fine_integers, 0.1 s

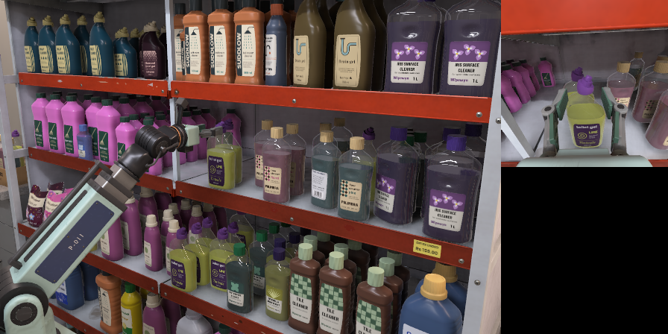R 612 -126 1292, 100 0 0, 0 -100 0, 57. Base. Camera -413 -1030 1530, 78 57 -25, 59 -81 0
61179,-12569,129200,-22201,-4,-22167,5675,0,0,0

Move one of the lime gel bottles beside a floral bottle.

61579,-12603,129221,-22192,-16,-22163,5676,1,12,0
